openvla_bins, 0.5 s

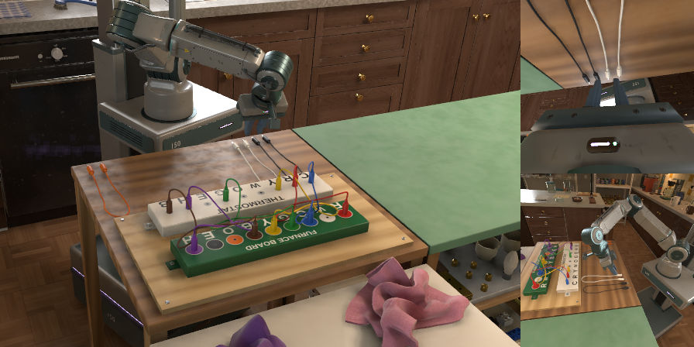R -16 -110 1629, -22 52 83, -94 13 -32, 22. Base. Camera 770, 5 -87 -49

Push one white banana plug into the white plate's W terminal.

125 130 139 153 123 136 50 128 128 128
